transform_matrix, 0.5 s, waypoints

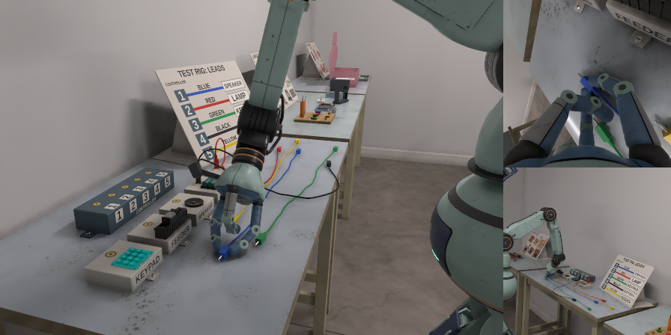R 422 148 19, 2 68 -73, -2 -73 -68, 20, tips 0 28 102, 12 4 147, -12 5 147. Base. Camera 191 722 378, 29 -90 -33, -95 -31 0
matrix: 1.000 -0.015 0.024 0.422 -0.027 -0.732 0.681 0.148 0.007 -0.682 -0.732 0.019; gripper: 0.020; thumb: 0.000 0.028 0.102; index: 0.012 0.004 0.147; middle: -0.012 0.005 0.147
base: 0.000 0.000 0.000

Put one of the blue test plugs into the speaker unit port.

matrix: 1.000 -0.015 0.024 0.425 -0.027 -0.732 0.681 0.170 0.007 -0.682 -0.732 0.044; gripper: 0.005; index: 0.003 0.003 0.143; middle: -0.003 0.005 0.144
